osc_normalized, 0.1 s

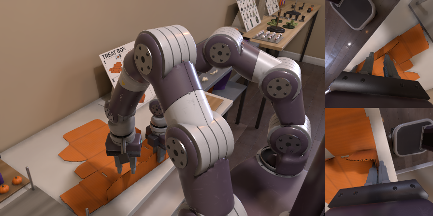R 418 -64 843, 0 0 -100, -100 1 0, 7. L 402 102 918, 2 -8 -100, 77 64 -3, 30. Base. Camera -73 502 1526, 55 -64 -53, -74 -67 4

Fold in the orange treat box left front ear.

[0.000, 0.000, 0.000, 0.000, 0.000, 0.000, 1.00, -0.015, 0.049, -0.011, -0.034, 0.007, 0.237, 0.36, 0.000, 0.000, 0.000]
